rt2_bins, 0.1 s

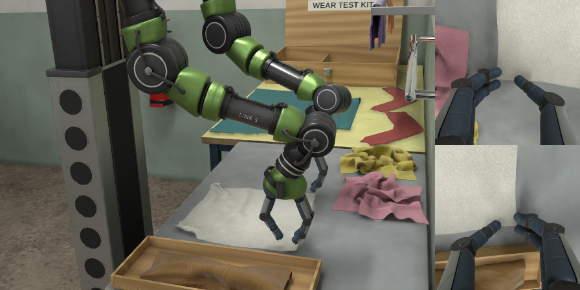R 421 -187 835, 5 0 -100, 100 0 5, 21, tips 0 -20 146, 12 18 146, -12 18 146. L 416 76 835, 4 0 -100, -100 -5 -4, 21, tips 0 20 146, 12 -18 147, -12 -18 147. Base. Camera 628 -1185 1405, -32 89 -34, 95 32 -5

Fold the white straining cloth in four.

0 128 128 125 128 129 127 213 128 128 128 128 128 128 128 128 128 128 128 126 128 128 128 213 128 128 128 128 128 128 128 128 128 128 128 128
